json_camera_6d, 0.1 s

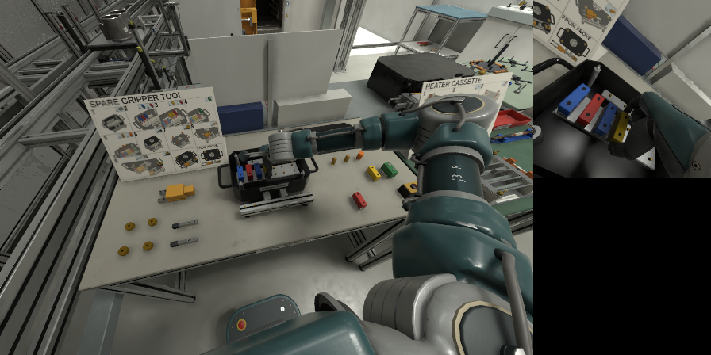R 1 -35 673, -1 61 79, -22 -77 59, 36, tips 15 11 124, 13 80 125, 6 44 63, -10 43 56, -22 42 51. Base. Head -17 52. Camera 1422, 0 -61 -79
{"arm": {"position": [0.001, -0.035, 0.673], "rotation": [-0.975, 0.166, -0.145, -0.220, -0.773, 0.595], "gripper": 0.036, "thumb": [0.015, 0.011, 0.124], "index": [0.013, 0.080, 0.125], "middle": [0.006, 0.044, 0.063], "ring": [-0.010, 0.043, 0.056], "little": [-0.022, 0.042, 0.051]}, "base": [0.000, 0.000, 0.000], "head": [-0.295, 0.908]}

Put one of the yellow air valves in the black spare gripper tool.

{"arm": {"position": [0.001, -0.037, 0.671], "rotation": [-0.976, 0.165, -0.144, -0.219, -0.774, 0.594], "gripper": 0.039, "thumb": [0.015, 0.009, 0.124], "index": [0.014, 0.082, 0.125], "middle": [0.006, 0.045, 0.063], "ring": [-0.011, 0.044, 0.055], "little": [-0.022, 0.042, 0.051]}, "base": [0.000, 0.000, 0.000], "head": [-0.294, 0.908]}
